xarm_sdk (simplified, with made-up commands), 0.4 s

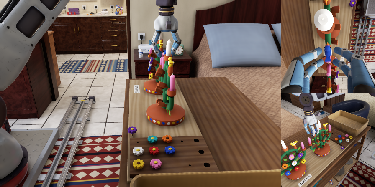R 785 472 273, 2 1 -100, -100 0 -2, 30, tips 18 -23 146, 18 23 147, -18 20 146, -18 -21 146. Base. Camera 652 -433 512, 3 90 -42, 100 -4 -1
arm.set_servo_cartesian([785.1, 472.4, 273.5, -179.0, 0.5, -90.1])
arm.set_gripper_position(202)
arm.move_thumb(18.4, -23.0, 146.4)
arm.move_index(18.4, 23.0, 146.7)
arm.move_middle(-18.4, 20.3, 145.8)
arm.move_ring(-18.4, -20.5, 146.0)
base.move(0.0, 0.0, 0.0)

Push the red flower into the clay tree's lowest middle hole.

arm.set_servo_cartesian([781.0, 470.5, 297.6, -179.0, 0.5, -90.1])
arm.set_gripper_position(201)
arm.move_thumb(18.4, -23.4, 146.4)
arm.move_index(18.4, 22.8, 147.0)
arm.move_middle(-18.4, 21.8, 146.3)
arm.move_ring(-18.4, -22.8, 146.2)
base.move(0.0, 0.1, 0.0)
